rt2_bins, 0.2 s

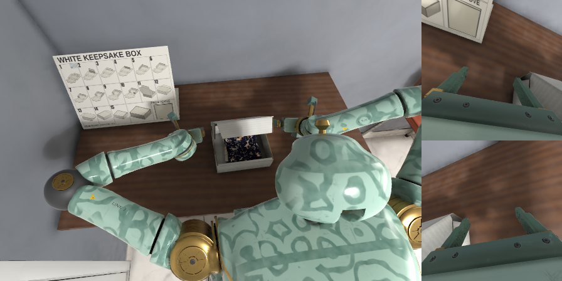R 554 -148 67, 68 7 -73, -3 -99 -12, 98. L 553 241 68, 66 -8 -75, 2 -99 12, 98. Base. Camera 108 194 764, 50 -4 -87, -13 -99 -2

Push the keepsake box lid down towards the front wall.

0 119 129 131 125 138 130 35 133 127 130 132 139 126 41 128 128 128
